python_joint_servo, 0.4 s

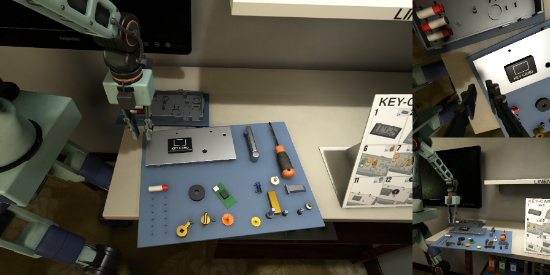R joints 35 32 77 141 -51 47 -16, 283 139 85, 1 -8 -100, 99 12 0, 23. Torso joints 308. Base. Camera 506 -229 613, -7 59 -81, 99 16 3
arm.servo_j([0.610, 0.553, 1.344, 2.453, -0.882, 0.827, -0.280])
arm.gripper.move(0.023)
torso.move(0.308)
base.move(0.000, 0.000, 0.000)

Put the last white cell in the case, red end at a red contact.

arm.servo_j([0.694, 0.501, 1.173, 2.363, -0.732, 0.847, 0.045])
